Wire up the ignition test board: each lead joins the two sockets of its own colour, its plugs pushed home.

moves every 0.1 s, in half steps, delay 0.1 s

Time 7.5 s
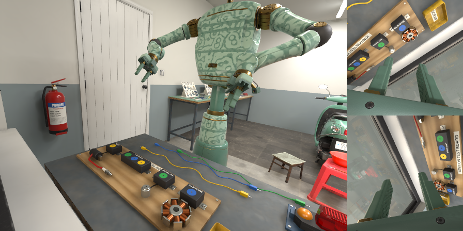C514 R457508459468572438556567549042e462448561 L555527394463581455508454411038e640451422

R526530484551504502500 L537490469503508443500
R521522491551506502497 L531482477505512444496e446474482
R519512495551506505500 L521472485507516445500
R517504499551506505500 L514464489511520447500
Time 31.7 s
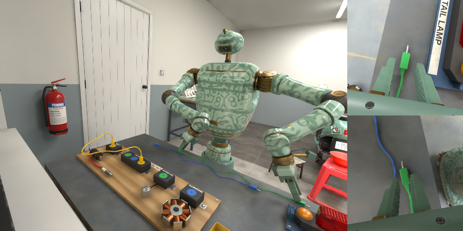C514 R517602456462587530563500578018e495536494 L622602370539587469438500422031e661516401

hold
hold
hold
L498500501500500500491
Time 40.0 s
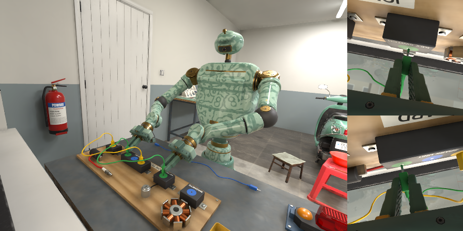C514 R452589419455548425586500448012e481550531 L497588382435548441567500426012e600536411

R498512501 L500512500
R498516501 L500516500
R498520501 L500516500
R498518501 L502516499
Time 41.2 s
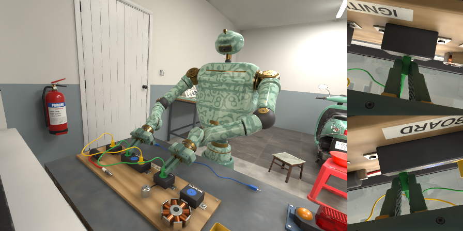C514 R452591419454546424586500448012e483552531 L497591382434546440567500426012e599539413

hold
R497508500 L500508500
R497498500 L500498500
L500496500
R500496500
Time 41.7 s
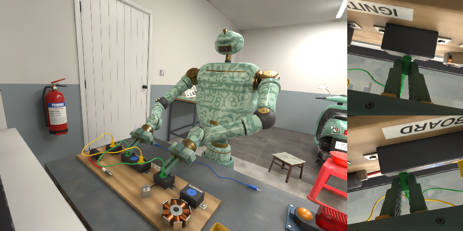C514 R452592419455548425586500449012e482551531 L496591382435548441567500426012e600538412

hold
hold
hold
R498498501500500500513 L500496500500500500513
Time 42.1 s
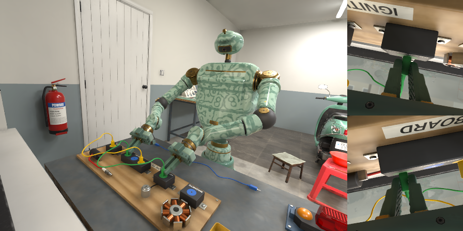C514 R452592419455549425586500448012e482551531 L496591382435548441567500426012e600538412

R500496503 L504496502
R509490514 L513488510e512494490
R519484526501500502500 L525484521e523492484
R522480533510494502500 L530480527500506490500
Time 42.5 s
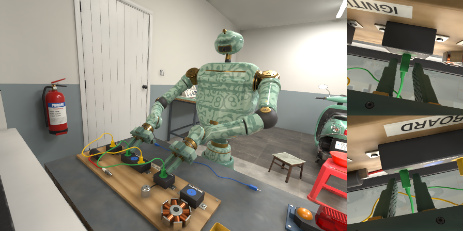C514 R453591420455549425586500448025e481551532 L497590383435549441567500426025e601537411

R524482535521486503500e463464525 L534482526501514479500
R521484532528480506500e459452516 L533484522501520470500
R520488528532478505500 L532488517502522467500
R522488526532478505500 L534490516500522466500
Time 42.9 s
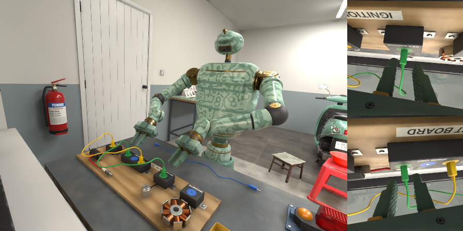C514 R458586427461558429590510458025e475545538 L505585389438558448558490419025e606532405

R520488528534480506500 L537490516500520466500
R521490529534480506500 L540490514500520466500
R524492529532478505503 L543492511502522467503
R524492529532478505500 L549492509502522467500
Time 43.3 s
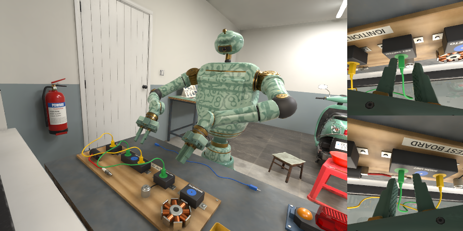C514 R462584433468572439595522476025e470537538 L513583392446572456542478412025e609522401

R525492531534478506500 L553494508502522465500
R527494532534480506500 L558494507502520465500
R527494532532480505500 L561494504500520466500
R528494534532480505500 L565496503502522467500e520460489
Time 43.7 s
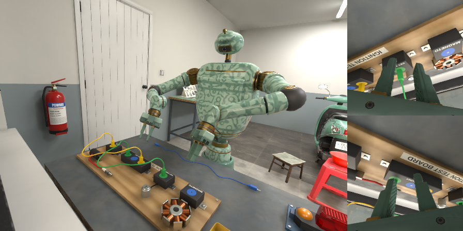C514 R468583440473584453596529496028e467532537 L524582393459584464522471407028e612514398

R529496536534478506500 L568498504502522467500
R529498536534478506500 L571498501500520466500
R531498534532480505500 L572498500502520465500
R532500536534480506500 L575500500502520465500
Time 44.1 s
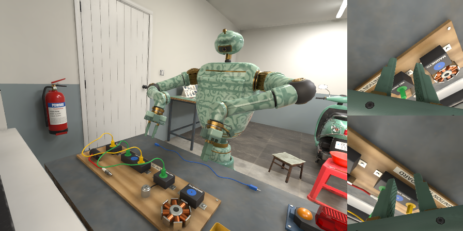C514 R474583447475592469593531518028e466528534 L538582394475592469501469405028e617506395

R531500537534480506500 L578502500502522467500
R531502537532480505500 L577504499502522467500
R531504537532480505500 L577506496502520465500
R529506536534478506500 L574506496500520466500
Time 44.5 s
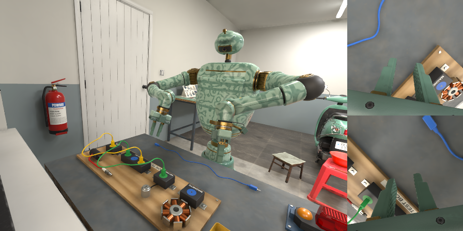C514 R480583455475596488588528539028e466525529 L554582394493596473479472406028e623502394

R528506534534478506500 L574508496500522466500
R527508532534480506500 L571510496500522466500
R523510531532480505500 L566510498500520466500
R520514528532480505500 L558514499500520466500
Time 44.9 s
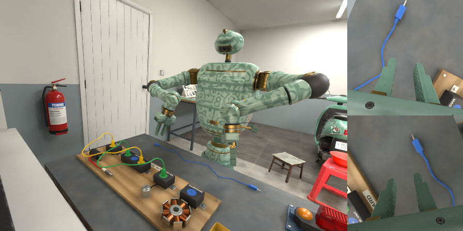C514 R486585462471595506579520558028e468522523 L569584393512595473459480411028e626500394

R518516524532480505500 L551516496502520467500
R515518521534480506500 L543518496502520467500
R510518518531480506503 L534518498500520469503
R505516512525484505500 L522516498500516474500
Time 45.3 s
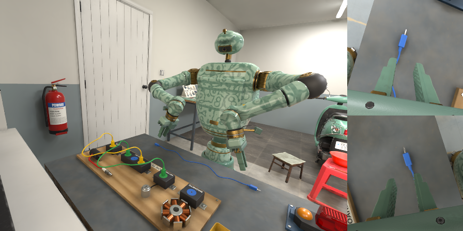C514 R489588467465590524569507572028e471521515 L579588392530591471443492418028e624501394

R501512507518488503500 L510512500499512480500
R503506503 L504506499501506489500
R501502502503498500500
L501500502500500500500
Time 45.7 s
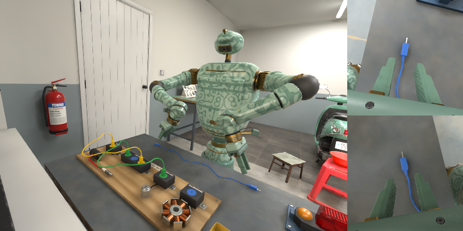C514 R489591468461587531563501578031e474522510 L582590391538587468436500423031e619502395

hold
hold
hold
R485522513 L515522490
R469548525 L528546480500498500500
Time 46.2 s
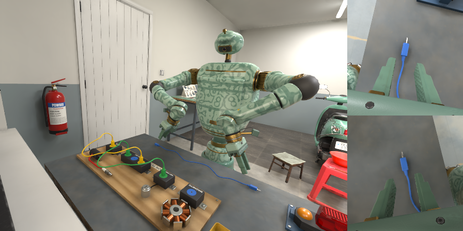C514 R489591468461587531563500578031e474522510 L582590392538587468436500423031e619503395

R464562529 L532562476
R469560523 L528560477
R481544515 L519544485
R494524508 L508524494
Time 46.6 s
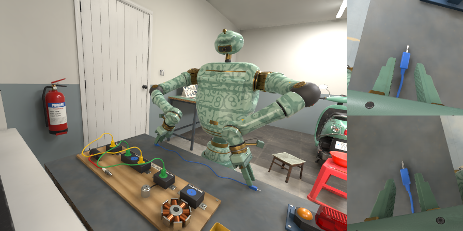C514 R482602473461587531563500578031e473530517 L587602387539587469437500422031e622510395

hold
hold
hold
R500500500500500500491 L501498502498500501491
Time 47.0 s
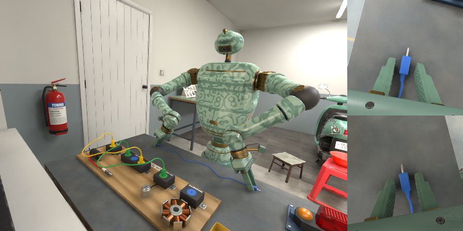C514 R482605474461587531563500578031e474532518 L588605386539587469437500422031e622512395

hold
hold
L500500500
R502498499500500500478 L500500500500500500478
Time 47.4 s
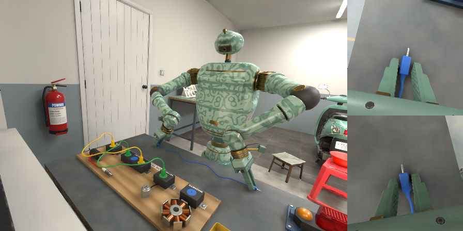C514 R481605474461587531563500578022e474532518 L588605386538587468437499422022e623512395

hold
hold
hold
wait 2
R501480502 L500480500
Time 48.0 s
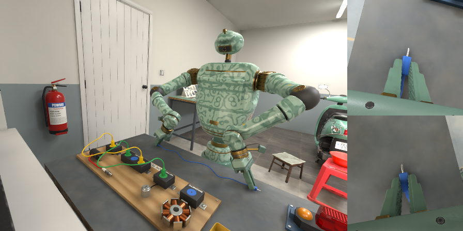C514 R482605474461587531563500578012e474532517 L588605386538587468437499422012e623512395

R500458500497502500500 L497460500501498502500
R501432494490510498500 L492432499500488510500
R500414487482520497500 L484414500500480518500
R499408480476526496500 L477408498499474524500e530438496
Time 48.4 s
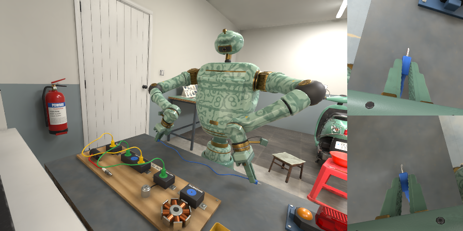C514 R482595473463589528566504575012e471527518 L587595386535589470442496419012e625507394

R497414474475528495500 L471414496499472524500
R495422468475528495500 L462422492499472524500
R494428464475528495500 L457430492500472526500
R493434457473528496500 L450436489499472527500
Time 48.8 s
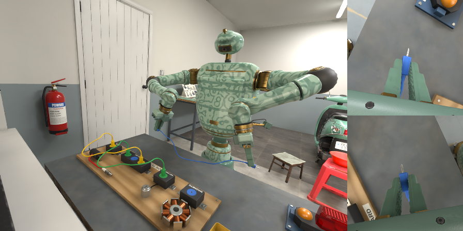C514 R481577467471594518580514558012e466515521 L580577385524594475460486409012e631495394

R492442452473528496500 L447442489499472527500
R489450449473528496500e499488498 L443450487499472527500
R488456448472528494500 L440458484499472527500
R487466446473528496500 L438466481499472527500
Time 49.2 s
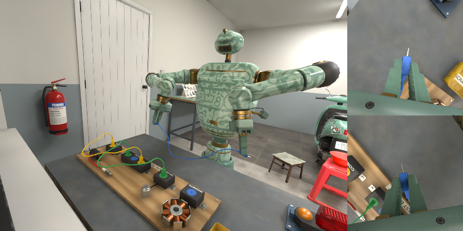C514 R479566457477597505591520537012e465509521 L569566382510597479483480403012e632490394

R486472442473528496500 L435472481499472527500
R484480440473528496500 L434480482499472527500
R484486440472528494500 L435488481499472527500
R483494442472528494500 L434494479497472528500
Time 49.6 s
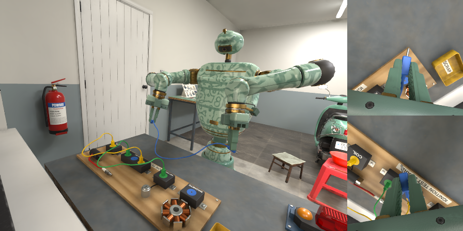C514 R476560444480597491597522513012e466509519 L555560378496598479507479402012e628489395

R482502440473528496500 L435502478497472528500
R480512441472528497500 L435510478497474528500
R481520443472526497500 L440520477499474527500
R481528446472526497500 L443528477499472527500
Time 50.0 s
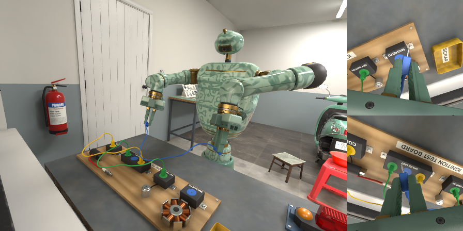C514 R472562432479595476598518489012e468512516 L541561373481595476530482406012e622492395

R480534447473528496500 L444534476497472528500
R479544450472528494500 L448544475497472528500
R479552455471528496500 L454552476497472528500
R480560460472528497500 L461562475497472528500e477544506
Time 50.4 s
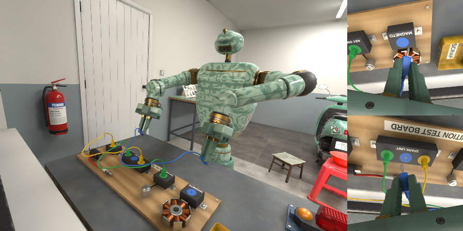C514 R467569420477590463594510467012e471519513 L529569368469590470552490415012e616499395

R481564464475526498500 L467566475499474527500
R486554473479520497500 L478556482499480521500
R490540485486514499500 L488540489499486514500
R496520495492508499500 L496520495
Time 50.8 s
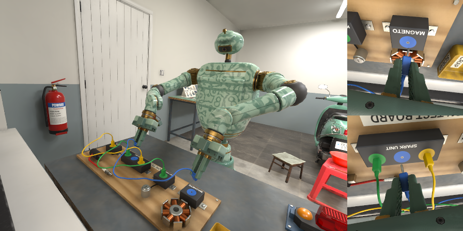C514 R463581413472584453587501450012e475528511 L523581363460584464567499425012e611509397

hold
hold
hold
hold
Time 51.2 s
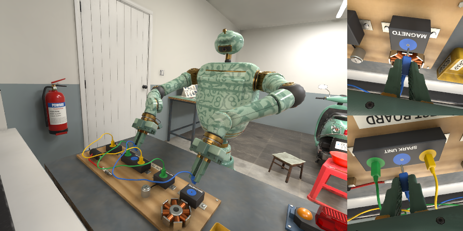C514 R463583413471583452585500448012e476530512 L523583363459583462568500427012e611511398

hold
hold
hold
hold
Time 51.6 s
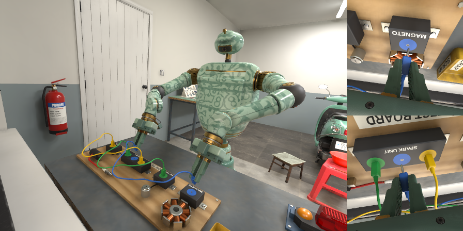C514 R463583413471583452585500448012e476530512 L523583363459583462568500427012e611511397

hold
hold
R497504497491500508500 L499498498492500509500
R495506494482500512500 L497500497483500517500
R495510494474500516500 L497504497478500523500
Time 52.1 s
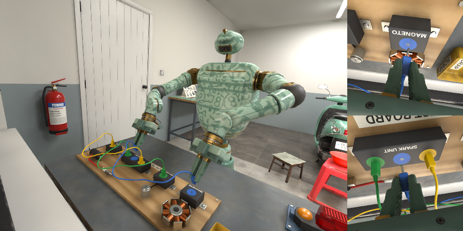C514 R463583413469581450585500448012e476530512 L522583362458582461568500427012e611511397

R496510495468500518500 L497506497476500528500
R497512497467500520500 L496508498474500529500
R502510499467500520500 L498508501474500529500
R501510502473500517500 L501506502476500525500
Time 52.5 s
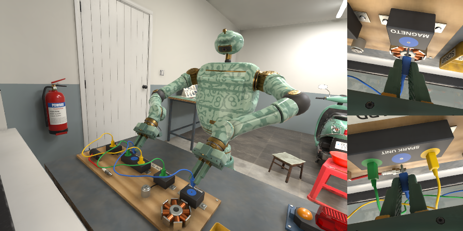C514 R462586411460565435585500448012e477538518 L522585362444565449568500427012e618519398

R503508503479498515500 L503504500481500521500
L501502502489500512500
R501500502495500504500
hold
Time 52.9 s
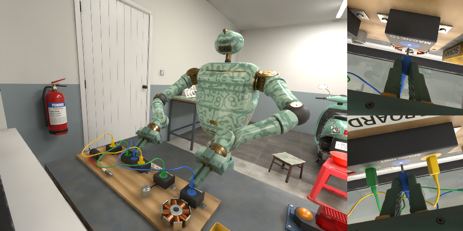C514 R462588412455550426586500449012e479544523 L522586362436550441568500427012e623529400

hold
hold
hold
R497498500
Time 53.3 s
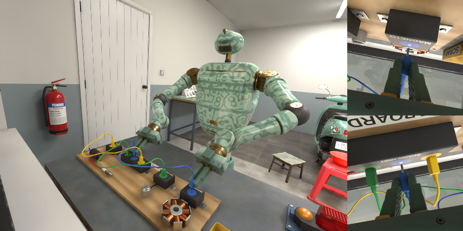C514 R462588412455549426586501448012e480545523 L522586362436549441568500427012e623529400

hold
hold
hold
hold
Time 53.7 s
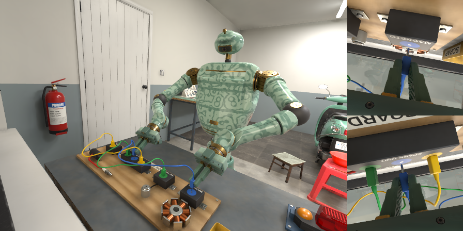C514 R462587411455549426586501448012e480544523 L522586362436550441568500427012e623529400

hold
hold
R500500500 L500502500
R501504502 L500506500
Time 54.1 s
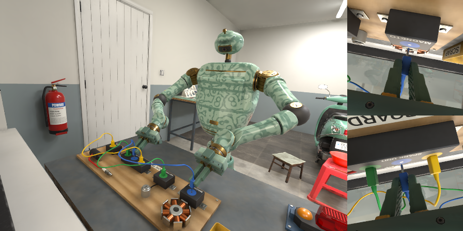C514 R462587411455549426586501448012e480544523 L522586362436549441568500427012e623529400

R501508502 L500510500
R501510502 L501510502
R502510499 L501510502
R501512502e500500497 L500510500e496502501
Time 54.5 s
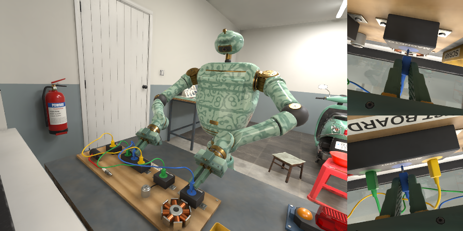C514 R462589411455549426586501448012e480545522 L522588362436549441568500427012e622530401

R501512502 L500514500e493502501
R500516500 L500516500
R500516500 L500518500
R500518500 L500518500
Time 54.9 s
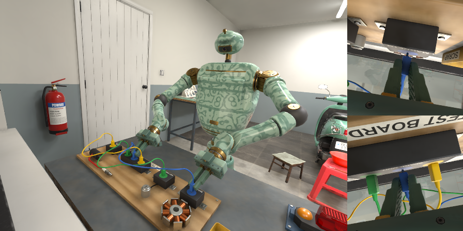C514 R462590411454548425586501448012e480545522 L522589362436549441568500427012e622531401

R500522500 L500522500
R500524500 L500526500
R500526500 L500528500503500497500
hold
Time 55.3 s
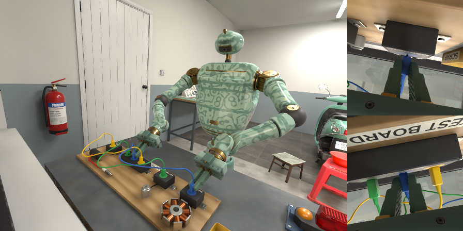C514 R462592411454548425586501448012e481546522 L522590362436547440568500427012e621532402

hold
hold
hold
R500508500 L499508498
R500498500 L499500498
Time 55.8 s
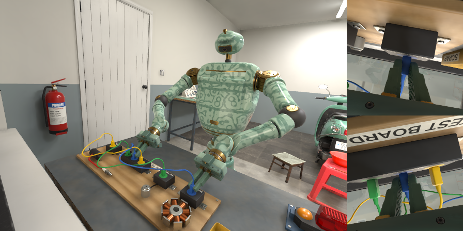C514 R462592411454547425586501448012e481546522 L522591362436547440568500427012e621533402

R500496500503500497500 L500498500
hold
hold
hold
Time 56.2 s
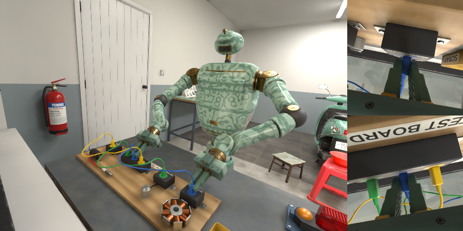C514 R462592411455550426586500448012e481546522 L522591362436549441568500427012e622532402

R501496502
L500496500
L499496498
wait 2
R501496502500500500513 L499496498498500501513
R503496503 L501496502
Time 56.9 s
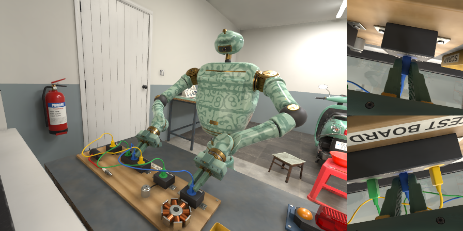C514 R462592411455550426586500448012e481546522 L522591362436550441568500427012e621531401

R507490512 L509490508
R514488527 L522486521
R527474545 L536472535e544484490
R537462560500500500503 L552460548500500500503e558478489
